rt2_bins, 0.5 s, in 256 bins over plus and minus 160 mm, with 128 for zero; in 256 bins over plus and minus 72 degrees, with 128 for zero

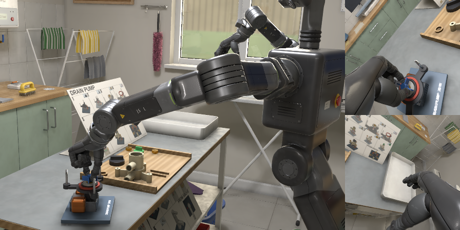R 390 -192 370, 0 0 -100, 100 0 0, 96, tips 15 -12 123, 21 106 124, 4 106 125, -13 107 122, -28 104 102. L 354 592 109, 2 1 -100, -100 8 -2, 1, tips 16 -35 123, 16 -57 125, 6 -45 63, -10 -43 56, -22 -42 51. Base. Camera -451 1282 539, 59 -77 -23, -79 -61 4

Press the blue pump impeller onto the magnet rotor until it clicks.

0 129 130 128 128 128 128 0 128 128 128 128 128 128 128 128 128 128 128 128 128 128 128 129 129 139 128 128 128 255 125 148 139 124 109 141 128 128 128 128 128 128 128 128 128 128 128 128
